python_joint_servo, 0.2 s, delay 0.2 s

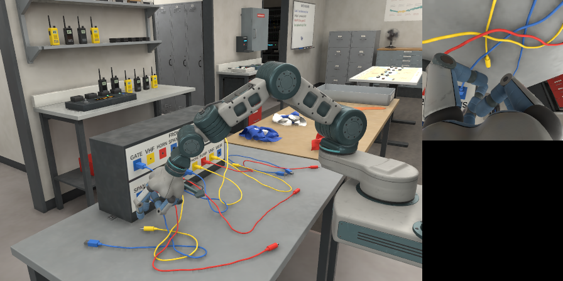R joints 21 -73 49 79 13 24 -28, 626 362 68, 44 23 -87, 22 91 35, 34, tips 0 -25 127, -23 0 98, 0 28 158, -28 0 157. Torso joints 585. Base. Camera -8 963 571, 54 -78 -31, -83 -56 -2
arm.servo_j([0.359, -1.280, 0.852, 1.384, 0.235, 0.422, -0.496])
arm.gripper.move(0.034)
arm.move_thumb(0.000, -0.025, 0.127)
arm.move_index(-0.023, 0.000, 0.098)
arm.move_middle(0.000, 0.028, 0.158)
arm.move_ring(-0.028, 0.000, 0.157)
torso.move(0.585)
base.move(0.000, 0.000, 0.000)

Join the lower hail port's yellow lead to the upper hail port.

arm.servo_j([0.388, -1.296, 0.936, 1.423, 0.204, 0.272, -0.495])
arm.move_middle(0.000, 0.029, 0.158)
